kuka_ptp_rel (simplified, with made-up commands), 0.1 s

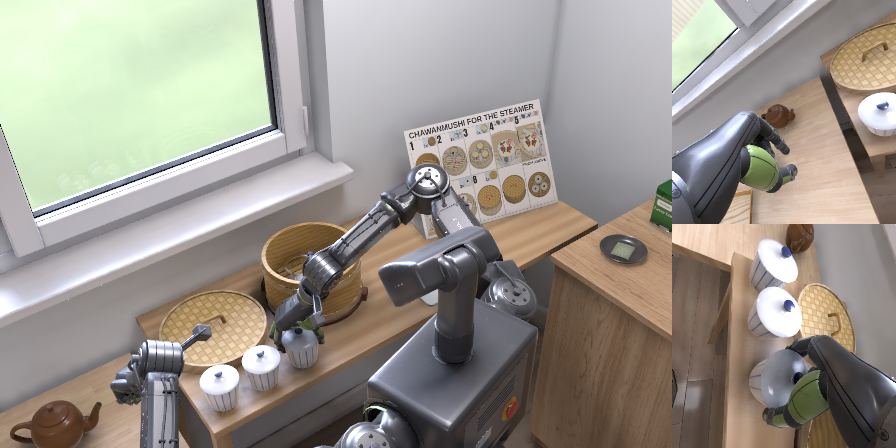R joints 111 28 -112 113 78 -58 48, 439 -45 58, -8 -22 -97, 76 62 -20, 69, tips 16 5 124, 24 90 125, 6 89 125, -10 40 62, -21 40 56. L joints 115 75 -93 115 81 -78 41, 460 330 191, 0 0 -100, -100 1 0, 7, tips 15 -31 124, 15 -62 126, 7 -44 74, -10 -40 66, -21 -39 59. Torso joints 308. Base. Camera -427 759 1263, 54 -59 -60, -76 -65 -5

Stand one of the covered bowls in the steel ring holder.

R: PTP_REL {A1 1.56, A2 0.11, A3 0.40, A4 -0.05, A5 2.02, A6 -0.44, A7 -0.86}
R: GRIP(54.0)
R: SET_ring({ring_x 0.0, ring_y 0.0, ring_z -1.4})
R: SET_little({little_x 0.0, little_y -0.5, little_z -1.2})
L: GRIP(7.1)
